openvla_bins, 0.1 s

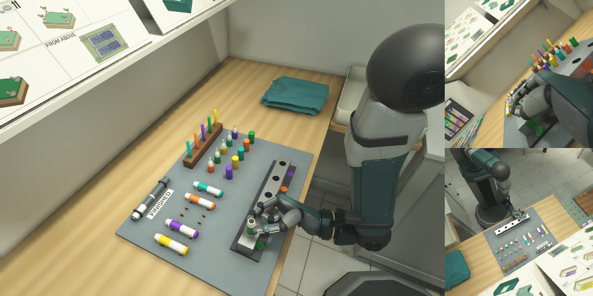R 69 163 548, -91 34 -24, -41 -60 69, 3, tips 15 34 124, 16 61 125, 7 44 63. Camera 1383, -4 -73 -68

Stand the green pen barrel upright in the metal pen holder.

128 128 128 128 128 128 0 127 124 129 127 132 129 128 127 128
